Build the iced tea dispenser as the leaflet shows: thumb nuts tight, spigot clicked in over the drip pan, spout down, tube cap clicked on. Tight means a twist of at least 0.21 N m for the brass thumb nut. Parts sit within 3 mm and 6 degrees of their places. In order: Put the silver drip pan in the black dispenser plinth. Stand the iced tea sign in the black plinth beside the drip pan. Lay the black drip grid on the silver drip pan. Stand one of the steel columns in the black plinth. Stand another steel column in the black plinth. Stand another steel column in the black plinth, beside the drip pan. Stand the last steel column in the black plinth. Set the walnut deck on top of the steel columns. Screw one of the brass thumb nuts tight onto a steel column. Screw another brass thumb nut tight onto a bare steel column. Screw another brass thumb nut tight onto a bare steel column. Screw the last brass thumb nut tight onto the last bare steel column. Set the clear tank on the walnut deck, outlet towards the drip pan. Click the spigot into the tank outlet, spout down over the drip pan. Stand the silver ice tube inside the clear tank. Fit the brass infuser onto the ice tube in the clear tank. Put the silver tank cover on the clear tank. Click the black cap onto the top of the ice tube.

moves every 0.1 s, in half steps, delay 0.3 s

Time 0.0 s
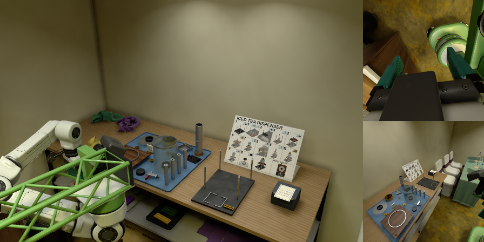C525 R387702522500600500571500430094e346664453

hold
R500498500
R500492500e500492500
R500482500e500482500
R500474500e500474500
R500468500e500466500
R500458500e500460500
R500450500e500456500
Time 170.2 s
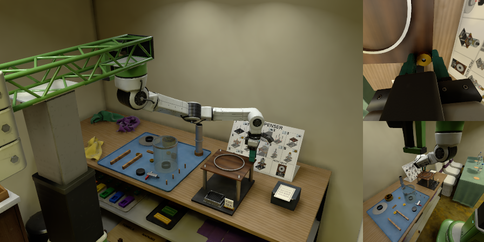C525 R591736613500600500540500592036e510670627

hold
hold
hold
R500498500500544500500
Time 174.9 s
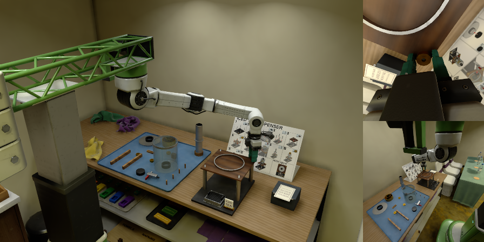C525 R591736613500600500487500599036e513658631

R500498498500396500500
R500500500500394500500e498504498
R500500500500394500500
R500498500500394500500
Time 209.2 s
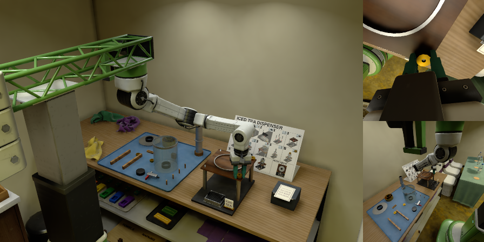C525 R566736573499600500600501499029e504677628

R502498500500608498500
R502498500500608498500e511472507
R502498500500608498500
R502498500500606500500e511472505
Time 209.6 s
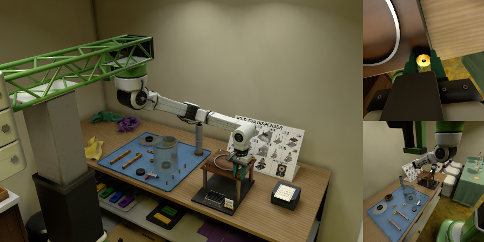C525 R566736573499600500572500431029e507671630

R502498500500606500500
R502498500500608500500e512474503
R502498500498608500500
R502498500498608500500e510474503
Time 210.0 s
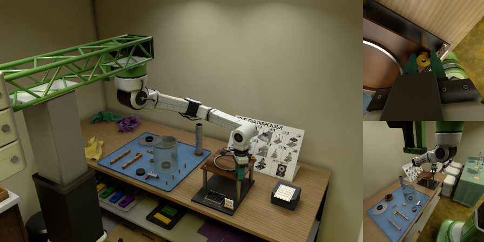C525 R566736573500600500504500400029e509665631

R502498500500608500500
R502498500500608498500
R502498500500606498500e510478501
R502498500500606498500
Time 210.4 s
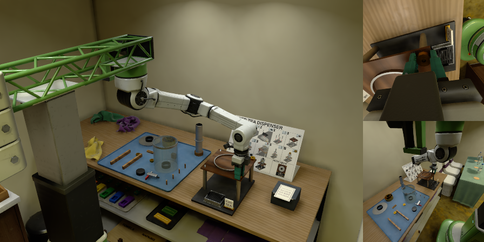C525 R566736573500600500434500425029e511661632

R502498500500608498500
R502498500500608498500e508480499
R502498500500606498500
R502498500500606498500
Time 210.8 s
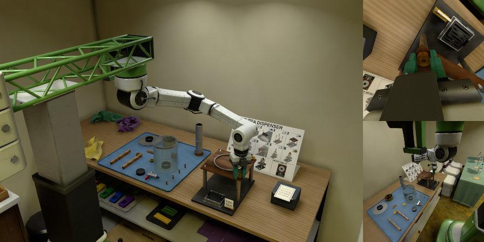C525 R566736573500600500400500492029e513657632

R502498500500608500500e506484501
R502498500498608500500
R502498500498606500500e506484499
R502498500498606498500
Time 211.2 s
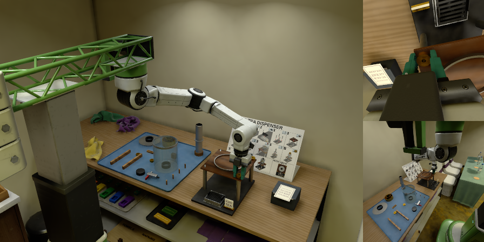C525 R566736573500600500423500563029e514654632

R502498500498604498500e506484499
R502498500500594498500
R502498500500578498500
R502498500500548500500
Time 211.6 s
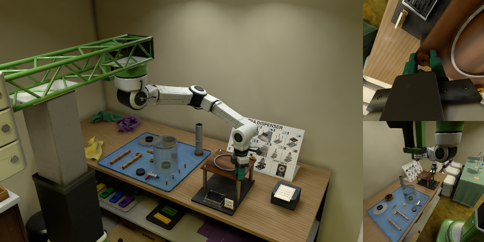C525 R566736573499600500488500599029e515651632

hold
hold
hold
R502498500500500500510
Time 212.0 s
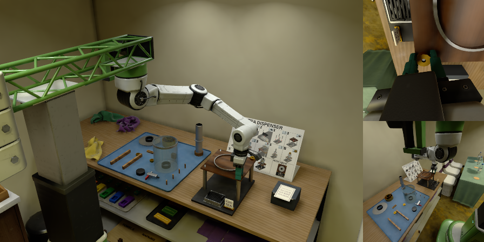C525 R566736573500600500541500591029e516649632

R502498500500500500507
hold
hold
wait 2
R500500500500474500500
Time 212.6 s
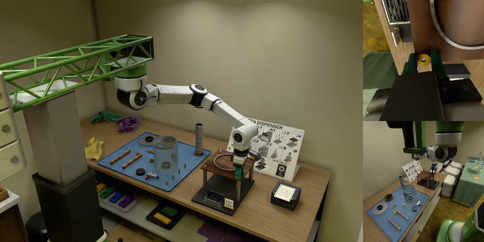C525 R566736573500600500543500590035e516649632

R500500500500432500500e498504502
R498500500500402500500
R498498500500390500500e496510502
R500500498500388500500
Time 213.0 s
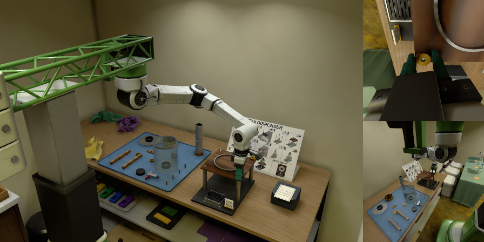C525 R567736573500600500531500595036e516649632

R500500498500388500500e496512500
R500500500500388500500
R500498502500388500500
R498500500500388500500e494514501
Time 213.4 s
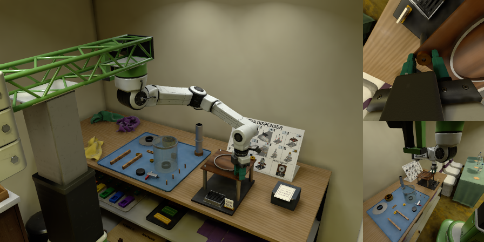C525 R567736573500600500455500589036e515651632

R498500498502388500500
R500500500502388500500
R500500500500388500500e494518499
R500498500500388500500
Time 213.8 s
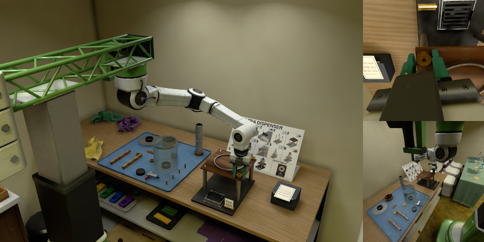C525 R566736573500600500404500529036e514655633

R500498498500388500500e494516499
R498500500500388500500
R500500500500388500500
R500500500500388500500e492520497
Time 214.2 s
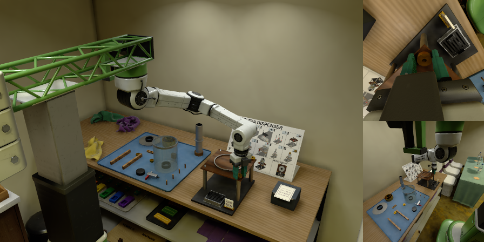C525 R567736573500600500413500451036e512658632

R500500500500388500500
R500500500500388500500
R500500498500388500500e491524495
R500500500500388502500
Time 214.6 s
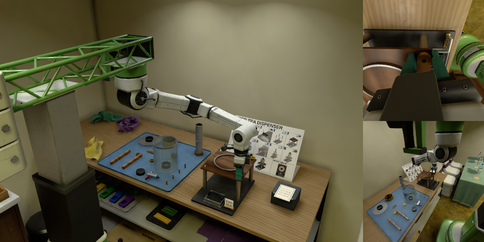C525 R567736573500600500475500403036e510663632

R500498500500388500500
R498500500500396500500e489524495
R498500500500408500500
R500500500500434500500
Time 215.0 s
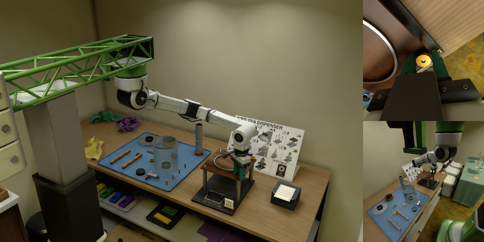C525 R567736573500600500561500421036e508670630

R500498500500468500500
hold
hold
R500500500500502500464
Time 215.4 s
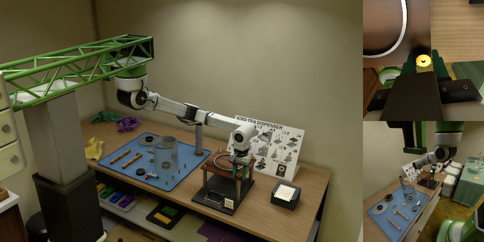C525 R566736573500600500590500457036e506673629

hold
R500500500500500500500
hold
hold
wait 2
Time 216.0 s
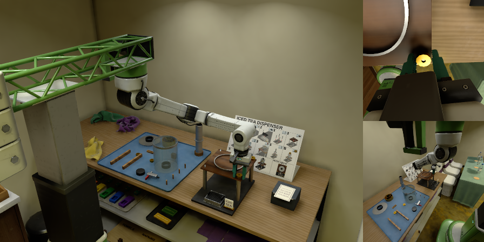C525 R566736573500600500591500458033e506673629

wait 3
R500498498500542500500
R500498498500586500500e511474507
R500498498500606498500
R500498498500606498500e513470508
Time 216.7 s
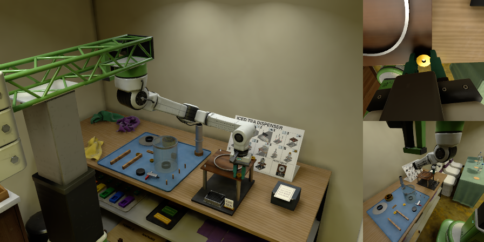C525 R566736573500600500590500455029e506673629

R500498500500606500500
R500498500500608500500
R500498500500608500500e511472505
R500498500500606500500
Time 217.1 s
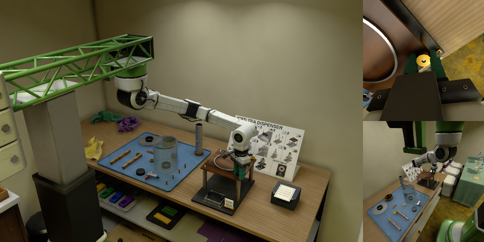C525 R566736573500600500527500404029e509666631

R500498500500606500500
R500498500500606500500e510478501
R500498500500608500500
R500498500500608500500e510476501
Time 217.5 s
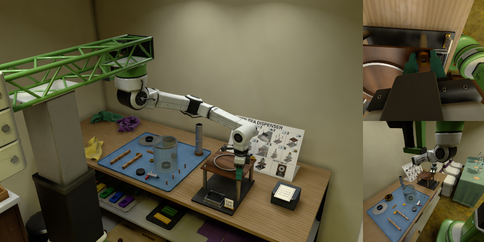C525 R566736573500600500461500408029e511663632

R502498500500606500500
R502498500500606500500
R502498500500606500500e508480501
R502498500500608500500
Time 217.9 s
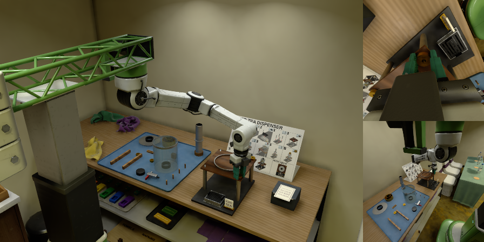C525 R566736573500600500405500470029e513657632

R502498500500608500500
R502498500500608500500e506482499
R502498500500608500500
R502498500500606498500e506484499
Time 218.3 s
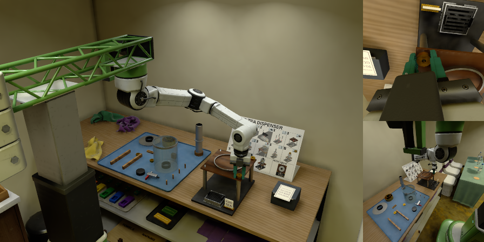C525 R566736573500600500410500544029e514654632

R502500500498596498500
R500500498500580500500
R500498498500548500500e504492498
R500498498500520500500
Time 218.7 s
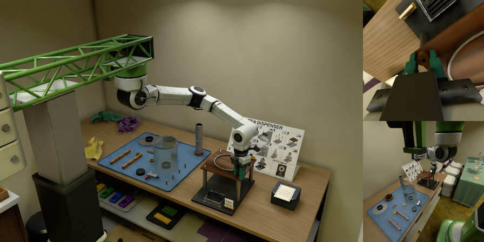C525 R566736573500600500456500590027e515652632

R500498500
hold
hold
hold
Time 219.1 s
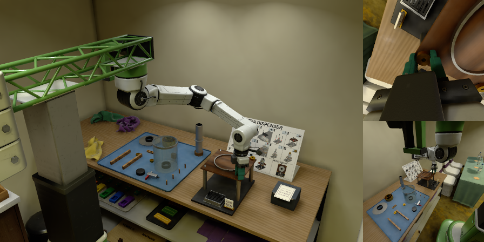C525 R567736573500600500483500598029e516650632

hold
hold
hold
R498496500500502500514
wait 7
R500498500
hold
hold
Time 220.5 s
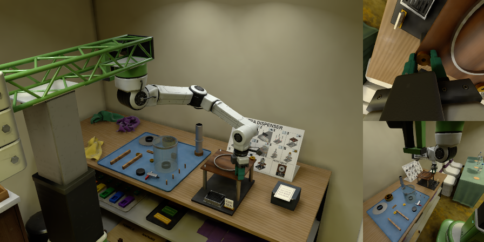C525 R566736573500600500483500599035e516650632

hold
hold
hold
R500502500
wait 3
R498476502500498500500
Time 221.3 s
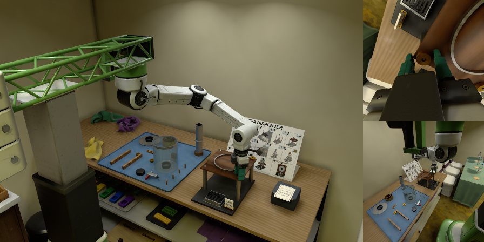C525 R566736573500600500484500599043e516650632

R489456507500494500500
R464454530500480502500e472472545
R435468555498466504500e450478566
R417482570498458504500e430482580
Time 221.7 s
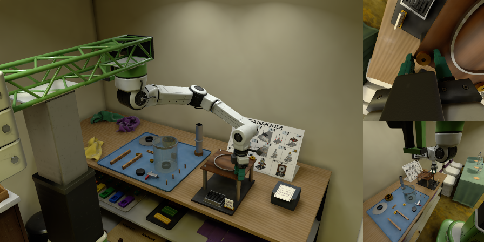C525 R566735573500600500483500599043e515650632

R412488574500458504500
R410492574500460504500
R410492576498460504500
R410492578498460504500e397488566
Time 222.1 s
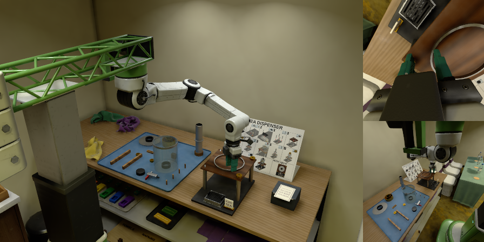C525 R555728583499600499463500593043e506645645

R410492576498460504500
R410492574498460504500
R410492574498460504500
R412492576498460504500e375484535
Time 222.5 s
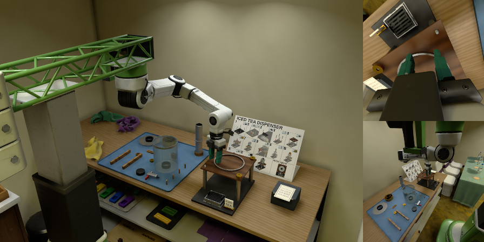C525 R536726598497600497438501578043e486643659

R412492576498460504500e372478527
R412492576498460504500e367476518
R412492574498460504500
R412492576498460502500
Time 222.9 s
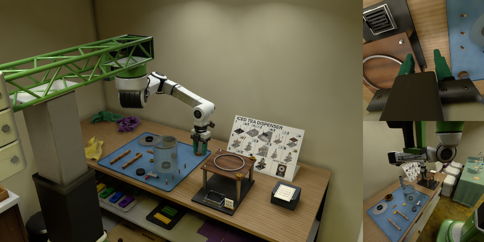C525 R518724614497600494418501557043e460641669

R412492576496460502500e352508478
R412490574496460502500e346532461
R412492574496460502500e355530450
R412492576498460502500e374512446
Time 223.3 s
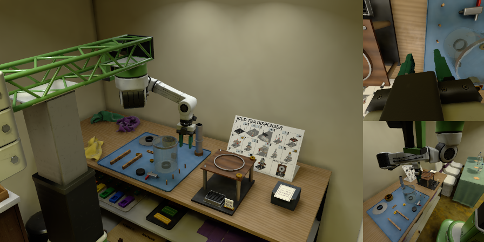C525 R499723629497600491405500531043e431636670

R412492576498460502500e385520438
R414492576498460500500e397518435
R414492574496462500500
R414492576496462500500
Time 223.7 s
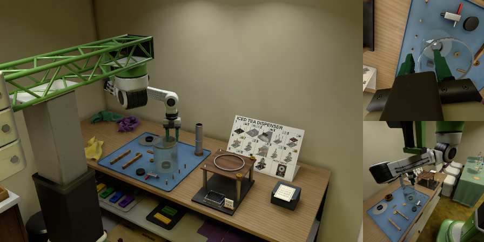C525 R480721645500599488400500502043e401641660

R414496576498460500500
R421516569498454500500
R434542558496452500500e468524462
R459576537496452500500e485544472
